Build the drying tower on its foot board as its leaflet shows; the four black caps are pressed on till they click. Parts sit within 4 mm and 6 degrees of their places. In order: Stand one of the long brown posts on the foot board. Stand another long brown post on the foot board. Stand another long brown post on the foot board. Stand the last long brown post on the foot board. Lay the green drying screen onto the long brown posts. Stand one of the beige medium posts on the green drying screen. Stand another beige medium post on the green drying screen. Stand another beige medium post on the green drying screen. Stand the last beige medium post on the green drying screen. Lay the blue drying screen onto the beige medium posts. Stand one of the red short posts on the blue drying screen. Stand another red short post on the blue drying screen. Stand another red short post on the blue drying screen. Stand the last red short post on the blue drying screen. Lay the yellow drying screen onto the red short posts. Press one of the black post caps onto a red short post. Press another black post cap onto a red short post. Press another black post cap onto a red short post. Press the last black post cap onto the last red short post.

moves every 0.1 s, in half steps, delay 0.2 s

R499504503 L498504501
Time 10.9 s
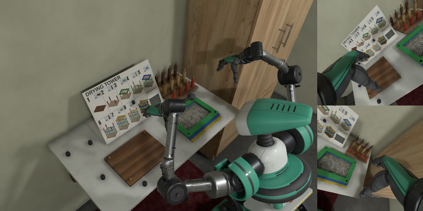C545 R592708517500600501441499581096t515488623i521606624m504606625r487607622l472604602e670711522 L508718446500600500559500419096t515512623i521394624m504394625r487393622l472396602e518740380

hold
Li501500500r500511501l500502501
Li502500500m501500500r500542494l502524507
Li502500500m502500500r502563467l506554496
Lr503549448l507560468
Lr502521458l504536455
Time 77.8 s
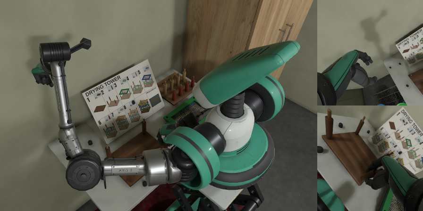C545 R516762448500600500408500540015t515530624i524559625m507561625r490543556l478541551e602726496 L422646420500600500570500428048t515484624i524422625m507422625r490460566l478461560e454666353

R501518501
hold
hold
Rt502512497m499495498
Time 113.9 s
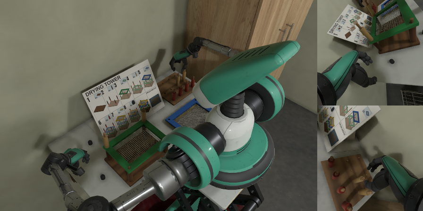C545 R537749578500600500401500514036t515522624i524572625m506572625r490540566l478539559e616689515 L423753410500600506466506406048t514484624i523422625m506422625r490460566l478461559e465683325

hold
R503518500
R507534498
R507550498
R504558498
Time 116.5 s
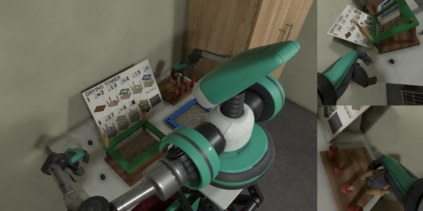C545 R538767577500600500401500514015t515532623i523561625m507561625r490540562l479539556e611698513 L423753410500600506466506406048t514484624i523422625m506422625r490460566l478461559e465683325

R469438424499496501500
R465446411499494499500r500501497l500501498
R462452406499494499500
R460456404
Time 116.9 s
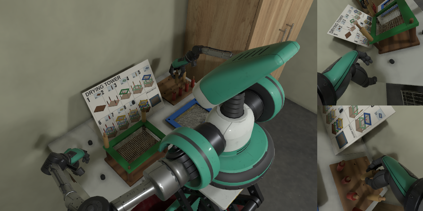C545 R534754565500600500401500513015t515532623i524561625m507561625r491540559l479540553e621691513 L423753410500600506466506406048t514484624i523422625m506422625r490460566l478461559e465683325

R460460401499496501500t500513496r499501499l500501499
R458464400499494501500e513482498
R458470400499494499500e500480503
R458472400499494499500m499493497r500501499e493486505
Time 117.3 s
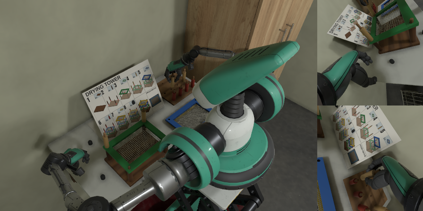C545 R526744545500600501400500510015t515532623i524561625m507561625r490541557l478541552e627687512 L423753410500600506466506406048t514484624i523422625m506422625r490460566l478461559e465683325

R458474397
R458476397497496500500
R458476397497494500500
R460476399500494500500
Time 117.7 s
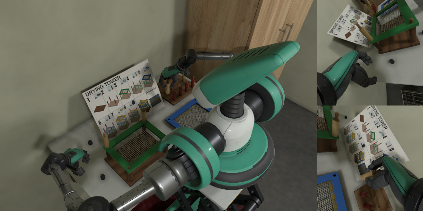C545 R519739526500600500400500507015t515532623i524561625m506561625r490542556l478541551e627684513 L423753410500600506466506406048t514484624i523422625m506422625r490460566l478461559e465683325

R460476399500494500500
R458474397
R458474397499496499500
R460476399500494500500e435496512
